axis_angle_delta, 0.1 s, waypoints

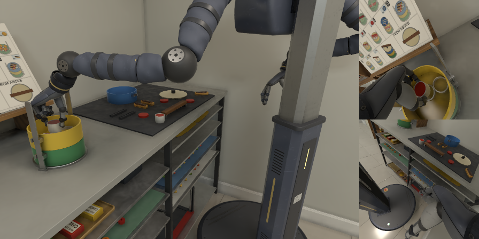R 118 -200 879, -38 7 -92, 64 74 -21, 96, tips 15 -12 123, 21 106 124, 4 106 125, -13 107 122, -28 104 102. L 281 724 922, 0 -1 -100, -68 -73 1, 23, tips 15 -20 125, 15 -72 125, 6 -45 64, -10 -42 57, -22 -41 52. Base. Camera -576 800 1253, 77 -51 -39, -55 -84 0

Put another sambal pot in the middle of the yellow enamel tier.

right position: 0.0 0.0 -0.1; rotation: 0.31 0.95 -0.01 0.5; thumb: 0.0 0.0 0.0; index: 0.0 0.0 0.0; middle: 0.0 0.0 0.0; ring: 0.0 0.0 0.0; little: 0.0 0.0 0.0
left position: 0.0 0.0 -0.6; rotation: 0.52 0.07 -0.85 0.8; gripper: 0.9; thumb: 0.1 -0.9 -0.1; index: 0.1 0.8 -0.2; middle: 0.0 0.0 0.0; ring: -0.1 0.2 0.1; little: 0.1 0.1 0.1
base: 0.0 0.0 0.0
